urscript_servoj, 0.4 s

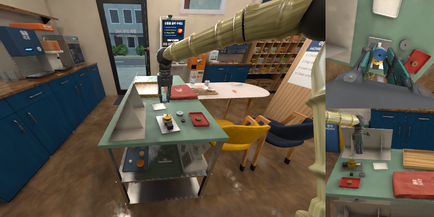R joints 143 16 45 92 -38 -71 39, 741 -22 154, 2 1 -100, 13 -99 0, 30. Torso joints 429. Camera 140 -2 441, 86 -1 -51, -2 -100 0
servoj([2.4894, 0.2847, 0.7798, 1.6099, -0.6695, -1.2472, 0.6763])
rq_move(187)
set_torso([0.429])

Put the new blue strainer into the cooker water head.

servoj([2.5597, 0.3383, 0.7690, 1.7709, -0.6708, -1.2046, 0.7314])
rq_move(209)
